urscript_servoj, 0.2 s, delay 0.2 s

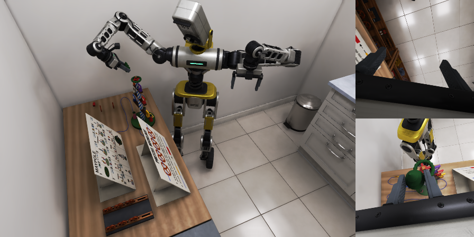R joints 23 129 -28 103 -23 110 -127, 201 -392 437, -38 55 -74, 82 57 0, 36. L joints 133 65 -94 120 125 -110 61, 299 259 444, 0 0 -100, 0 100 0, 110. Torso joints 471. Base. Camera 1243 53 1147, -69 -10 -72, -14 99 -1
servoj([0.4008, 2.2481, -0.4886, 1.8029, -0.3937, 1.9191, -2.2126]) # right
rq_move(171) # right
servoj([2.3294, 1.1374, -1.6441, 2.0974, 2.1791, -1.9243, 1.0617]) # left
rq_move(0) # left
set_torso([0.471])
set_base([0.000, 0.000, 0.0000])

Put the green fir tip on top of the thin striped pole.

servoj([0.4198, 2.2564, -0.4870, 1.8775, -0.3778, 1.8677, -2.1728]) # right
rq_move(194) # right
servoj([2.3294, 1.1384, -1.6443, 2.0976, 2.1787, -1.9244, 1.0610]) # left
set_base([0.000, 0.000, -0.0004])
